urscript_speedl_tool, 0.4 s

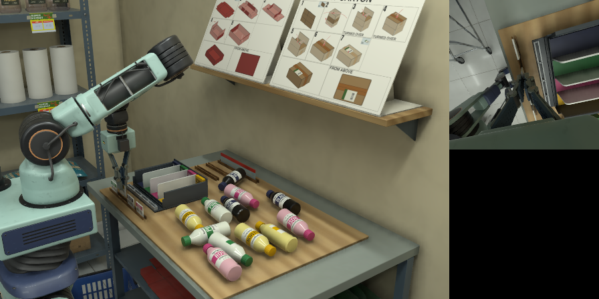R -342 655 1483, 0 100 2, 83 -1 56, 3. Base. Camera 726, 0 34 94, 100 1 0

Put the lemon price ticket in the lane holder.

speedl(in_tool([-0.215, 0.094, -0.025, -0.01, 0.00, 0.00]), a=5)
rq_move(255)
set_base([0.000, 0.000, 0.000])
